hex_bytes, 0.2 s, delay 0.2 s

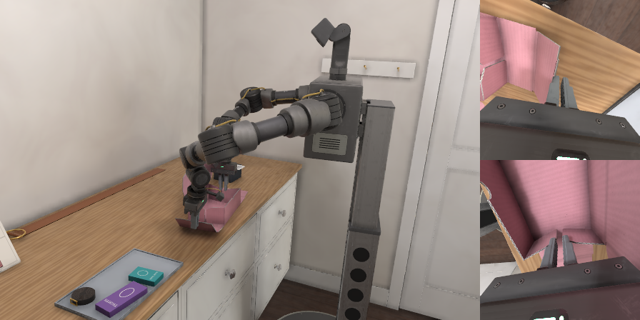R -50 631 1691, 0 100 -1, -96 0 28, 12. L -141 645 1327, -6 99 15, -27 13 -96, 5. Base. Camera 708, 1 28 96, 100 -4 0

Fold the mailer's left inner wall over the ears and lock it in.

800800800800800800E1D7DD74573A7777D380DA33800800800
